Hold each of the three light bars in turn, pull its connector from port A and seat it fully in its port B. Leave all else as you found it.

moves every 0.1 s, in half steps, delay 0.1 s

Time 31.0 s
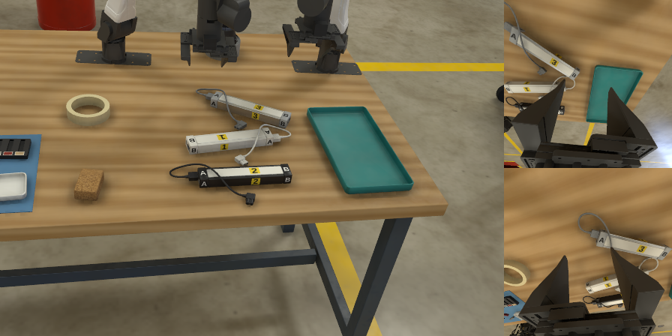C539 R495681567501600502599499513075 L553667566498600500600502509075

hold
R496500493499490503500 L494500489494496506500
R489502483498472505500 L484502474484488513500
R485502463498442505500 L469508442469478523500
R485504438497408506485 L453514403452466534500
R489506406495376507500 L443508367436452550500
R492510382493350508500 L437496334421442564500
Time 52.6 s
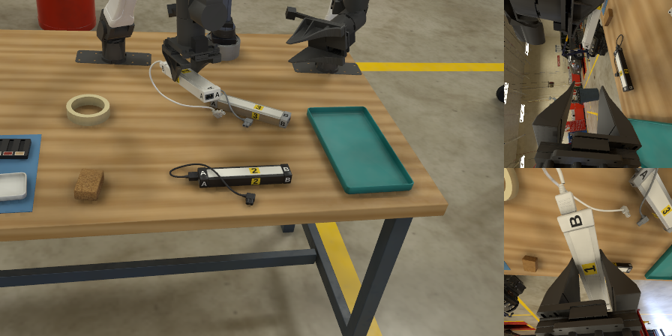C539 R482670528504599487574506567040 L541654541437520425527596503044

R471488411490340553500
R486486413492350554500
R497486418495364550500
R511492431497386542500
R527504448499408532500
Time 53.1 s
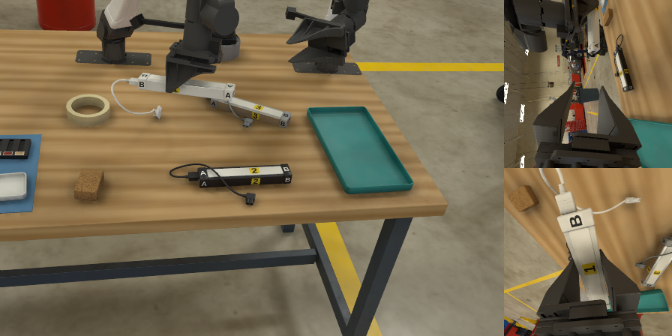C539 R479669516493598479498521598040 L541654541437520425527596503044

R556538464505436513500
R584574478511460499500
R605608494516482487500
R618634510522498482500
R620646527524504481500
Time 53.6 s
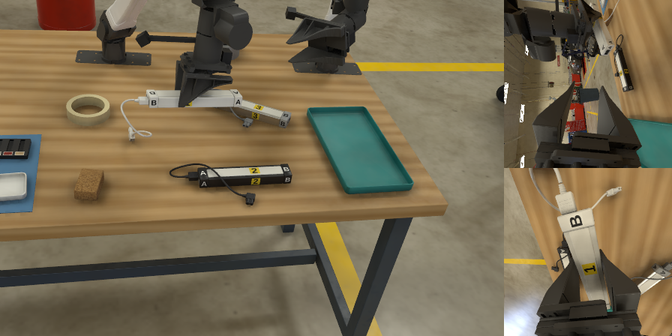C539 R488678512492598483467514593039 L541654541437520425527596503044

R614642537521508484500
R600622535517508489500
R583598529510504493500
R562574519506504494500
R545554508502502495500
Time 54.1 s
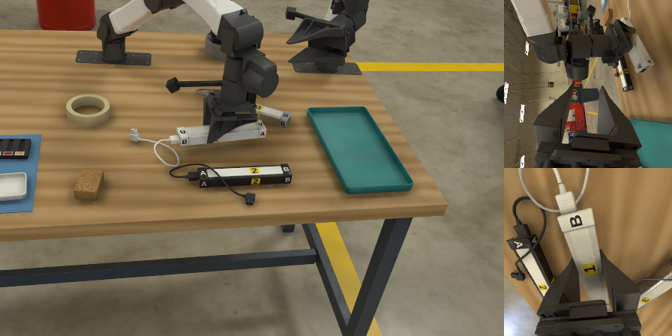C539 R503701519494600496467502594039 L541654541437520425527596503044

R532538501500502496500
R523528497
R520524496500502496500
R519524497
hold
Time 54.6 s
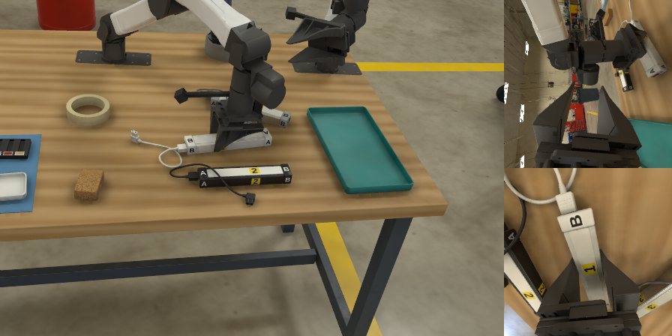C539 R505705520494600497467501595039 L541654541437520425527596503044

hold
hold
hold
R516522501502500499521 L499514512
R513516502 L499514512504504498500
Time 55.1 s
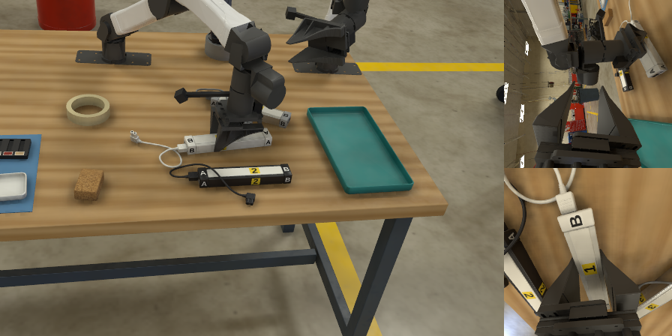C539 R505705520494600497468501595039 L541654541437520425527596503044

R511480503498500496500 L499512507503504496500
R507436505494498492500 L499512503503504492524
R506402503487496489500 L500518491501502484500
R509372500481498485500 L501524477498502471500
R517360498479508473500 L504530457496506454500
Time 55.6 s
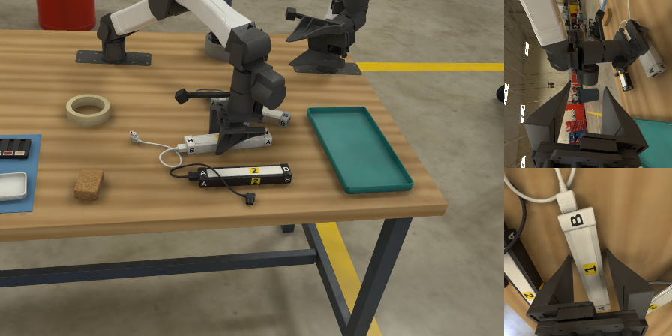C539 R505703520495600496467502595060 L541655541437522426529596503068

R524372499480522463500 L507536435493514436500
R532404492483546450500 L506544418489524415500
R541438487490570438500 L505556407488536400500
R546460480496594420500 L507570406487548389500
R546466467504614405500 L509584414488558384500
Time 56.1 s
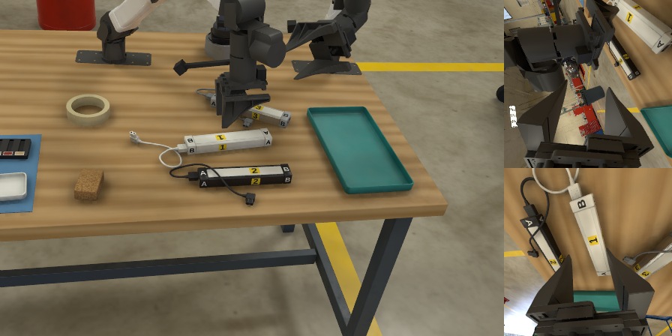C539 R508686519513598485486517598060 L540657526440537429561579491068

R545450461512628390500 L512594424490566383500
R547424457517632378500 L516600435494574386500
R550396462523628368500 L518604448495584387500
R548376470527618363500 L521606457498592390500
R538362482535606361500 L520610469500600394500
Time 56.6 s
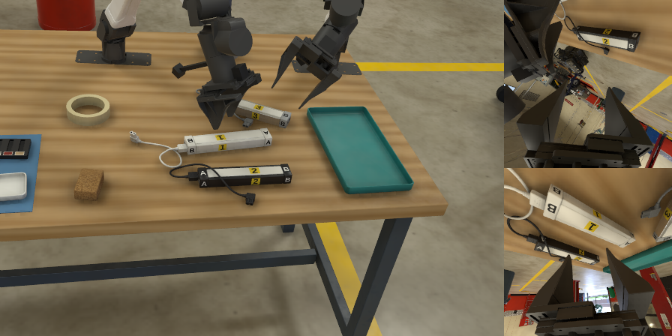C539 R508684515546584471559495581060 L538666506448563443585530456068

R524354494540592361500 L519610481503604399500
R508350511544578361500 L516606492505606407500
R492346527548564364483 L512598501506602418500
R479348545548550368500 L506586503506588431500
R467352558546536376500 L502576504508572446500
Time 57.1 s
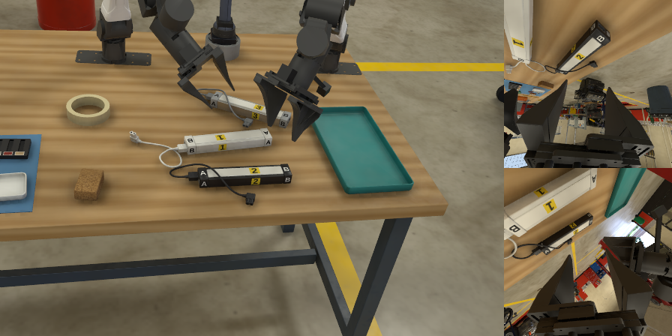C539 R505669517573550453567433533043 L537680496460584463554489417068

R460370569540524391500 L498570505507552462500
R457392573535514407500 L497562504
R460420566526508430500 L502556508
R467444554520504449500 L502552504508508489500
R476464540
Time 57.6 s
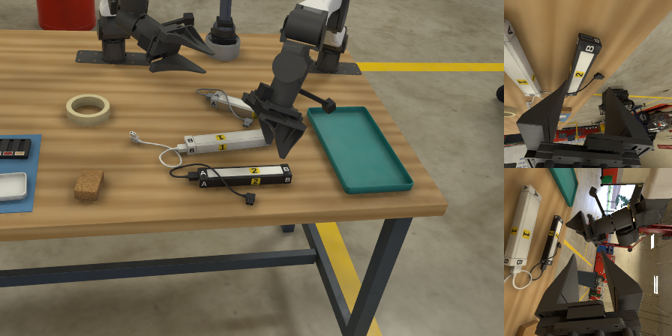C539 R496655528582521446527404504043 L535688495467590472530482406068

R484478526506500481500
R490486519
R494490514497498495500
hold
R495490512496498497500
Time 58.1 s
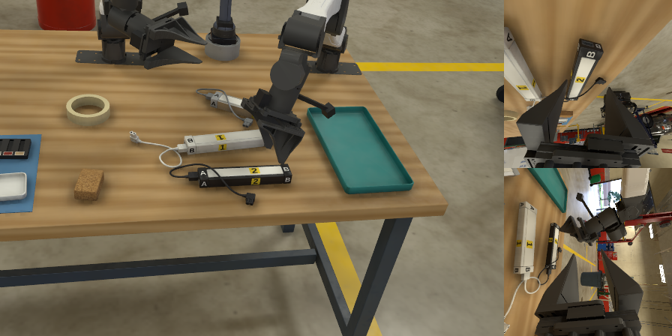C539 R494654531583516446518402499043 L535690495467591474530483406068

hold
hold
L487538500504510498500
L476556501505518502500
L471578502508520503500
L471598502510520502500
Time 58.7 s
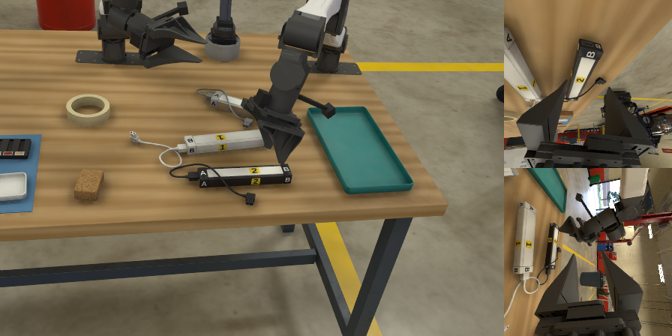C539 R494653531583516446518402499043 L535691495467591474528483405068

L474604502512516501500
L479596502512512501500
L482578500509510500500
L482558500
L483542498
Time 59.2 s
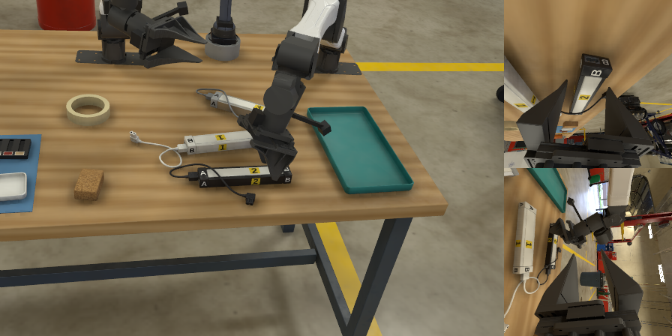C539 R494653531583516446518402499043 L534703496467593482523489403068

L480530497
hold
hold
L485528501504506503500
L486528503504506503460
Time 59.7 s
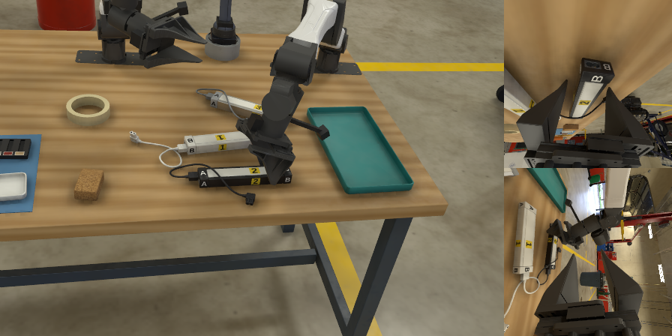C539 R494653531583516446518402499043 L533704495466592481523489403068

L486528503504506503460
L486528503504506503460
L486526503504506503490
L486526503504506503490
L486526503503506501490
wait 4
R497492511 L492480506497504504500
R498490510 L498436510494504506500
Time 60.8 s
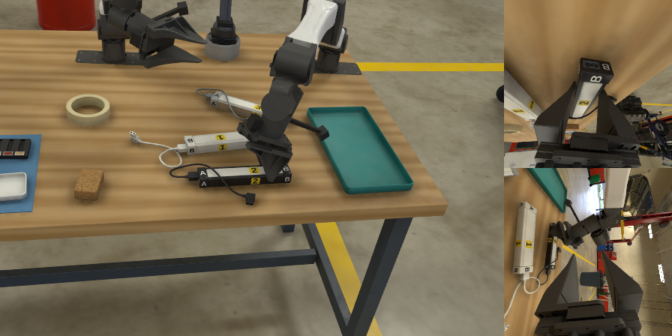C539 R494653531583516446518402499043 L533704495466592481522489403041

L507406517492506506500
L518376525491510509500
R500490509 L532336544487522514500
R505490513498496496500 L545308571485534519500
R525492530496494497500 L564302609487544523500
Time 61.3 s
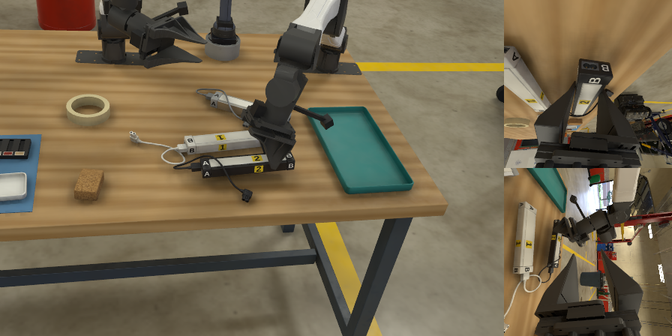C539 R495653531583516446518402499043 L537692500464591482518488402041

R547492550496488497500 L576314639488552524500
R568498577498482496500 L573346663493552526500
R574502590498478496500 L562384673497550524500
R555502570498484496500 L544424660501540522500
R529498541498492496500 L530452634503530519500
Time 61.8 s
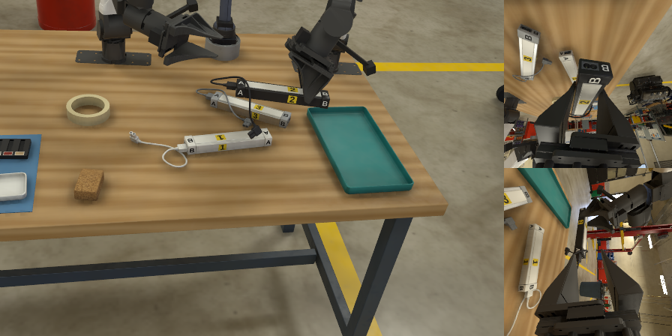C539 R506654543589516458518402501043 L552666525451586487498484401041

L515470589503518514500
L504480550501510511500
R496488500496504497500 L496486522
hold
hold
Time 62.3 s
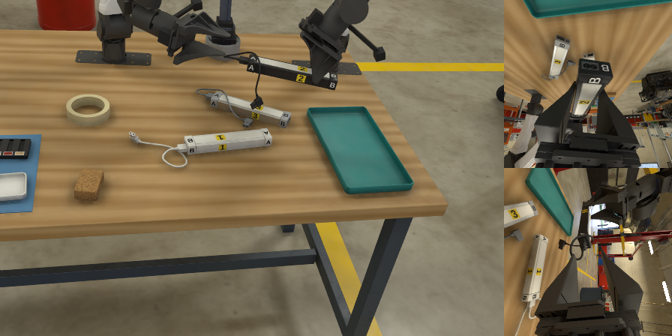C539 R507655545590516460518402501043 L555664534449585492493486401041

L493486513
hold
hold
hold
hold
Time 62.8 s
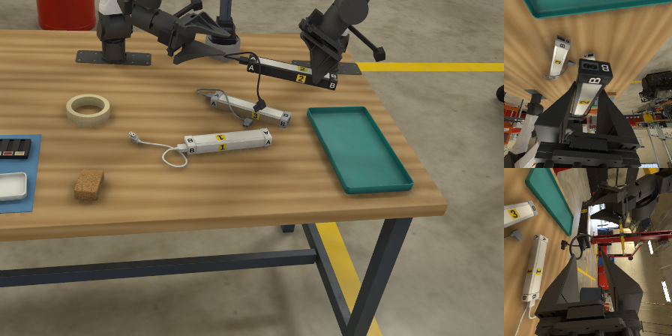C539 R507655545590516460518402501043 L555664534449585492493486401041

hold
hold
R498492501491492487500
R497496499485484476500
R496514493490482476500
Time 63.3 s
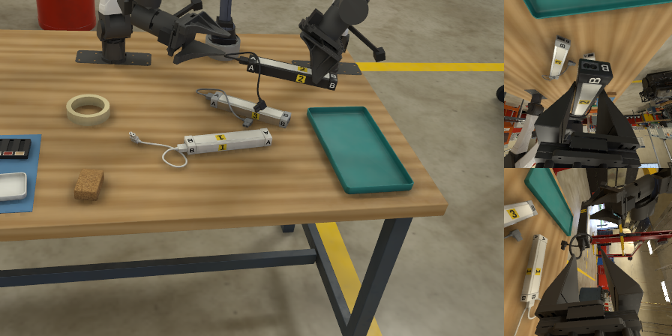C539 R507653545591512460515401505043 L555664534448585492492486401041

R494538485497486481500
R510532477502496490500 L493484513497502506500
R531512468499504494500
R549498465 L492484511
R561490461
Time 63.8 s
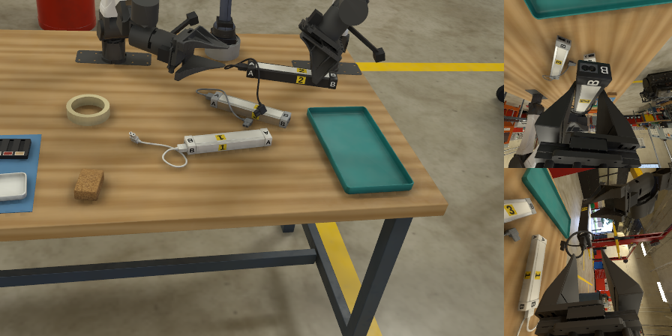C539 R509661541593509464510401503043 L555665535448585493492487401040

R565484461
R561480466493506495500
R547480473493504495500
R533478480492504493460
R523476483494502492460
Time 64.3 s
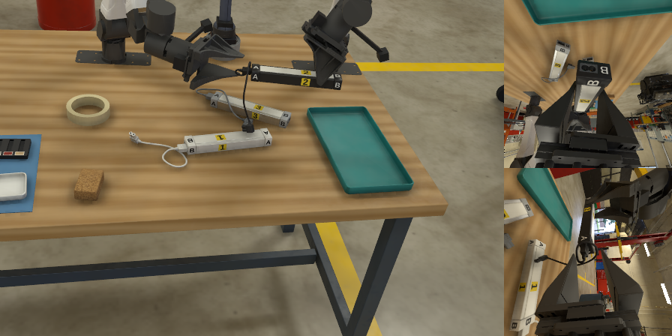C539 R517663538593510464511401502035 L557665534450586492494487401040

R519474488494502492465
hold
hold
L466480513497508515490
hold
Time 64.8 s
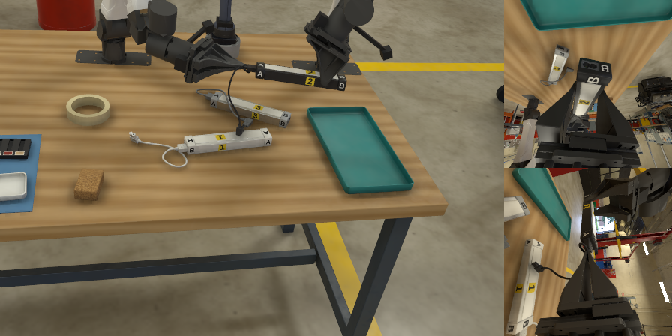C539 R517662537593509463510401503003 L559665534453588490495486401039

hold
hold
hold
R511482492495500496540
R507486492496500497500
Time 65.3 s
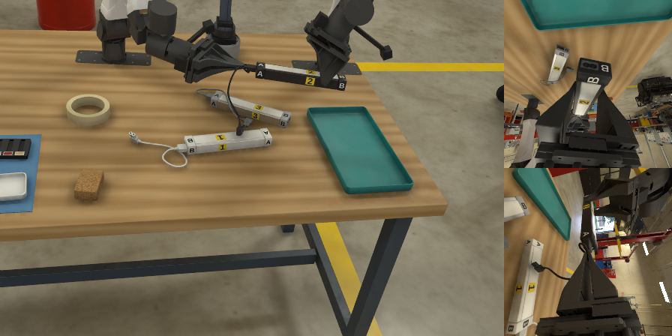C539 R517662537593509463511401503007 L559665534453588490495486401039

R495488503499498498500
R480490517500494500500
R466492525
R456492532
R455498531501496502500
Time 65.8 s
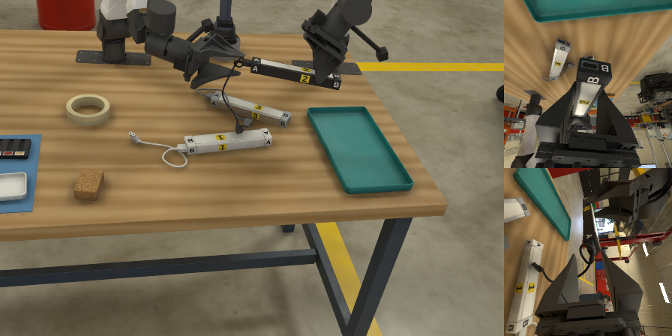C539 R515661538593508464510401503043 L557664535449586492494486401039

R464502526
R477504521501496502500
hold
R490504515
R491502514499498503500
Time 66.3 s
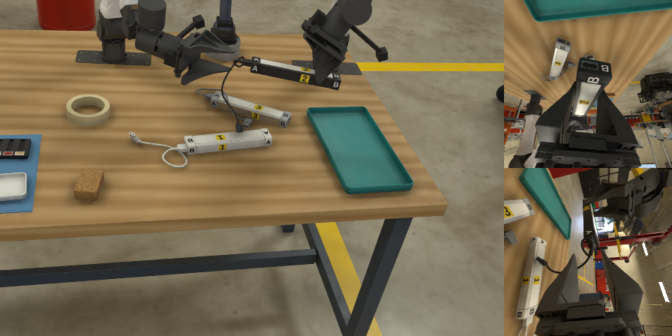C539 R511661540593508464510401503043 L556664535449586492494486401039

hold
R492500511
R494500510496498502500
R503494501485492501500
R512488493472488499500
R527484490468486499500
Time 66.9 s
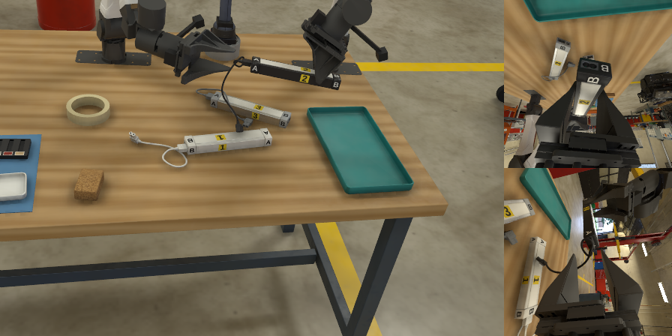C539 R511661540593508464510401504043 L556664535449586492494486401039

R541482483468486499500
R549482477476494497500
R551484473485500497500
R548490475492502497500
R539494475
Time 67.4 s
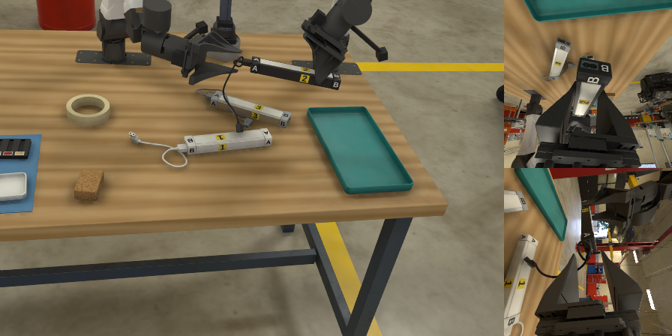C539 R517660538595505468510402515043 L556664535449586492494487401039

R527494479
hold
R512496485496504497500
hold
R509494486496502497460
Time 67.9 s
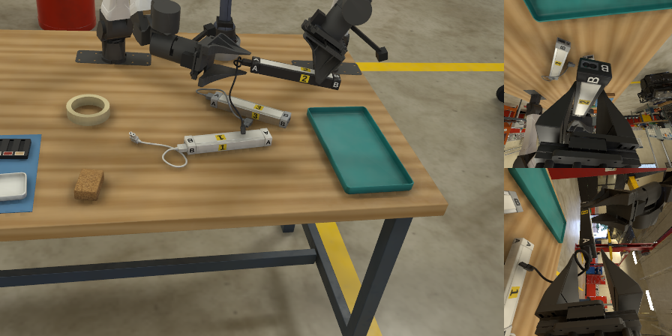C539 R520660537595505468510402515043 L556664535449586492494487401039

R509492486496502497460
R509490486495502498465
hold
R507496487497504499500
hold
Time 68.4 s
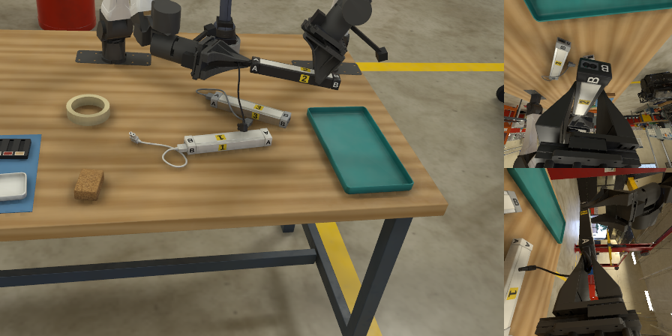C539 R520660537595504468510402516010 L556664535449585492493487401039

hold
hold
hold
hold
hold
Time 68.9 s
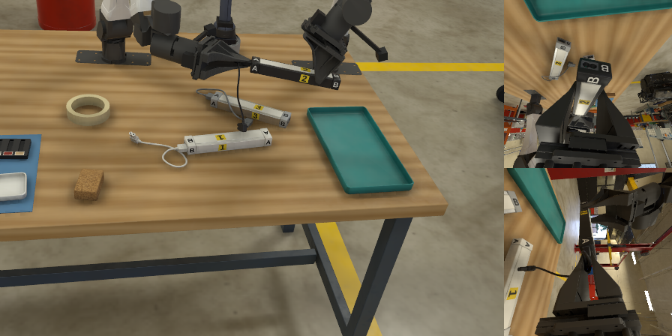C539 R520660537595504468510402516010 L556664535449585492493487401039

hold
R494490494497502499500 L511492503498500496500
R484486499 L538502498497494486500
R476484497 L563508496498490474500
R470484495496502497500 L583514495499488464500
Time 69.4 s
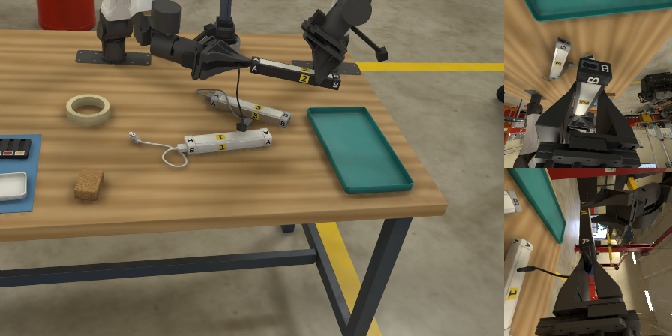C539 R520660537595504468509402516010 L557665535449586491494487401039

R464484492496504497500 L601516494500484457500
R458486488496506497500 L619516494499482451500
R452484487 L633518495501480445500
R448484487495508498500 L642518495500480441500
R447484485 L649518496501478438500
R448482487 L650518498500478436500
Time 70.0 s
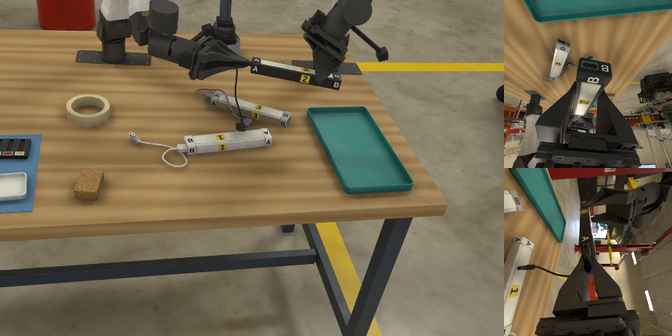C539 R515661535594505465511402515010 L565666533459591489497486401039

R470476500494502497500 L602512505
hold
L522506511
hold
hold
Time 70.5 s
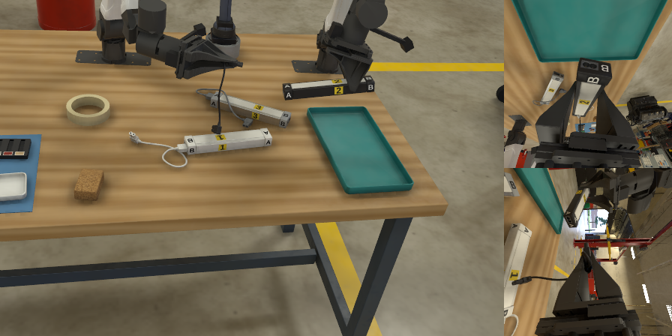C539 R512659533593503463510402516010 L576667533476596486502486401039

hold
hold
hold
R496490514
hold
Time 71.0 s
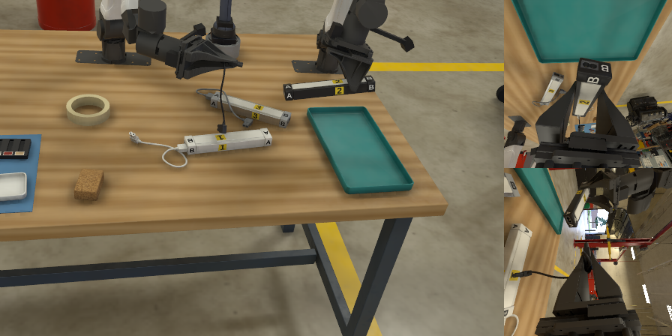C539 R512659533593503463510402516010 L577667533476596486502486401039

hold
hold
hold
hold
hold
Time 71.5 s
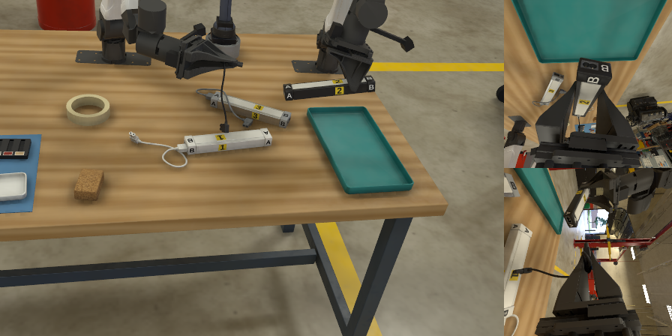C539 R512659533593504463510402516010 L577667533476596486502486401039

hold
hold
hold
hold
hold
hold
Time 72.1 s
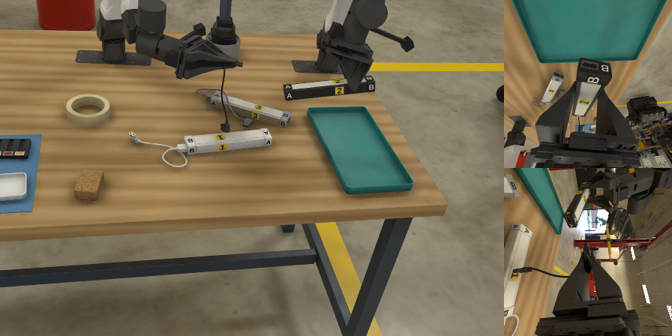C539 R512659533593504463510402516010 L577667533476596486502486401039

hold
hold
hold
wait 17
R497486511495498498500 L510496488494498476500
R496484509 L510484468486494456500
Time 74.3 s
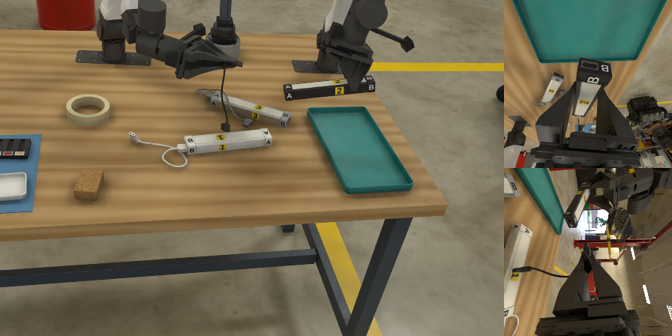C539 R512659533593504463510402516010 L577667533477596486501486401039

L492466455473488435500
L467450445462480428500
L440440446452460439500
L427442460447436460500
L438464485451404492500
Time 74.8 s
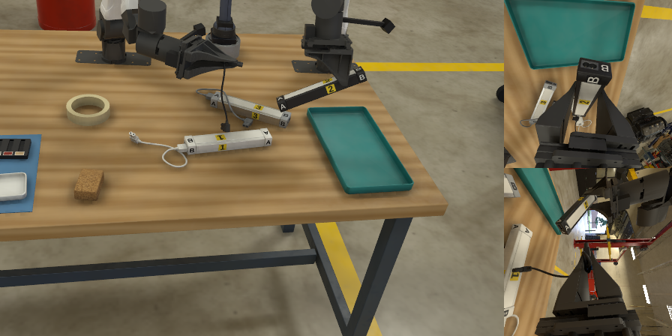C539 R512659533593504463510402516010 L567662529510596473499473404039

L453490509458376522500
L465506523462354543500
L466514525463342554500
L456516519463338558500
L447516515464336560500
